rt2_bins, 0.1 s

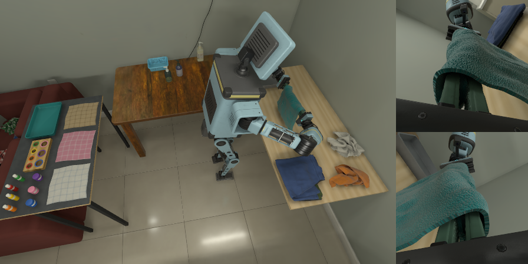R 479 -71 1029, 0 100 3, 25 -3 97, 9. L 475 112 1025, 1 -100 3, -26 -3 -97, 8. Base. Camera -337 -923 2207, 5 55 -83, 99 -15 -4

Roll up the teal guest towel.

0 126 128 124 128 136 128 243 125 128 124 128 136 127 241 128 128 128
